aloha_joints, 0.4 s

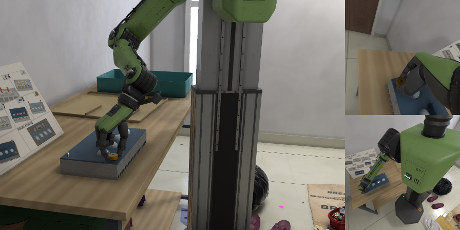R joints -27 43 109 -71 86, 313 -441 70, 0 0 -100, 47 -88 0, 11, tips 14 28 124, 16 65 125, 6 45 69, -10 42 62. Torso joints 843. Base. Camera 1254 -411 461, -95 14 -28, 14 99 2
[-0.475, 0.743, 1.905, -1.238, 1.501, 0.12, 0.014, 0.028, 0.124, 0.016, 0.065, 0.125, 0.006, 0.045, 0.069, -0.010, 0.042, 0.062, 0.843, 0.000, 0.000, 0.000]

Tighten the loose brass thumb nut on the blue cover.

[-0.474, 0.742, 1.905, -1.239, 1.501, 0.19, 0.009, 0.024, 0.124, 0.021, 0.070, 0.125, 0.006, 0.045, 0.068, -0.010, 0.042, 0.062, 0.843, 0.000, 0.000, 0.001]
